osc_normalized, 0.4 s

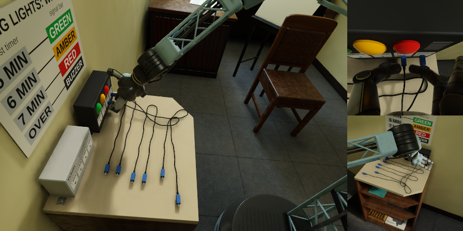R 938 -203 45, 58 -2 -81, 9 -99 9, 17, tips 0 -21 158, 30 124 158, 0 19 160, -30 120 161. Camera 625 364 628, 7 -70 -71, -97 -21 11

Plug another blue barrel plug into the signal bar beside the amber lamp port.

[-0.218, 0.021, 0.117, 0.016, 0.005, 0.104, 0.77, 0.000, 0.000, 0.000, 0.000, 0.000, 0.000, 0.000, 0.000, 0.000, 0.000, 0.008, 0.001]
